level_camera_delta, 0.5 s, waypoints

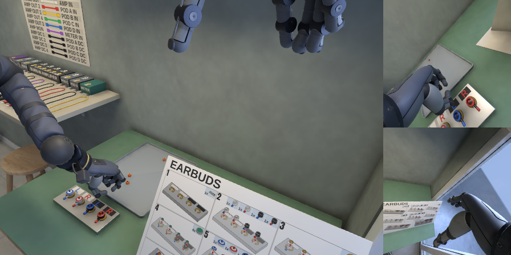R 47 36 234, 0 100 0, 93 0 37, 96, tips 15 -12 123, 21 106 124, 4 106 125, -13 107 122, -28 104 102. L -219 558 555, 0 100 0, -75 0 -66, 4, tips 18 -33 105, 18 -60 106, 6 -43 73, -10 -41 65, -21 -39 59. Base. Camera 618, 3 49 87, 100 -6 0

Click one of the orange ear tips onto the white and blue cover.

R500500501 L524512600501499500502t499501501i499497501m500500501r500500501l500500501 B500500500
